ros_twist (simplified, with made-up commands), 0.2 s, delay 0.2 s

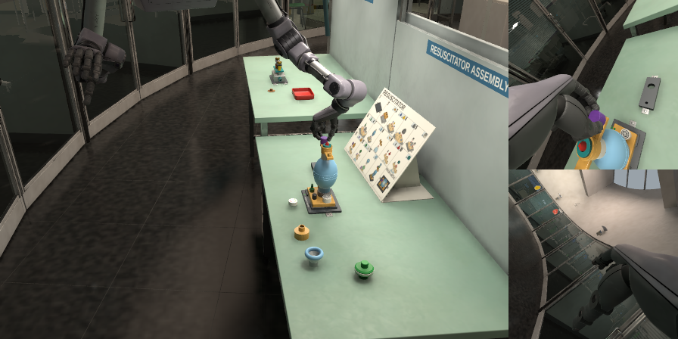R 450 -343 611, 69 -31 -65, 71 12 69, 96, tips 15 -12 123, 26 105 124, 5 106 125, -16 106 122, -40 102 103. L 223 460 251, 1 -1 -100, 84 54 0, 20, tips 14 -29 124, 22 -63 125, 5 -64 125, -12 -43 55, -28 -40 51. Base. Camera 1561 -399 916, -82 35 -45, 40 92 -2

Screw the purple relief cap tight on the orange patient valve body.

right_twist: {linear: {x: 0.000, y: 0.000, z: 0.000}, angular: {x: 0.00, y: 0.00, z: 0.00}}
right_gripper: {position: 0.096}
right_thumb: {thumb_x: 0.000, thumb_y: 0.000, thumb_z: 0.000}
right_index: {index_x: 0.000, index_y: 0.000, index_z: 0.000}
right_middle: {middle_x: 0.000, middle_y: 0.000, middle_z: 0.000}
right_ring: {ring_x: 0.000, ring_y: 0.000, ring_z: 0.000}
right_little: {little_x: 0.000, little_y: 0.000, little_z: 0.000}
left_twist: {linear: {x: 0.003, y: 0.001, z: 0.001}, angular: {x: 0.01, y: -0.02, z: -0.04}}
left_gripper: {position: 0.005}
left_thumb: {thumb_x: 0.000, thumb_y: 0.000, thumb_z: 0.000}
left_index: {index_x: 0.000, index_y: 0.000, index_z: 0.000}
left_middle: {middle_x: 0.000, middle_y: 0.000, middle_z: 0.000}
left_ring: {ring_x: 0.000, ring_y: 0.000, ring_z: 0.000}
left_little: {little_x: 0.000, little_y: 0.000, little_z: 0.000}
cmd_vel: {linear: {x: 0.000, y: 0.000}, angular: {z: 0.00}}
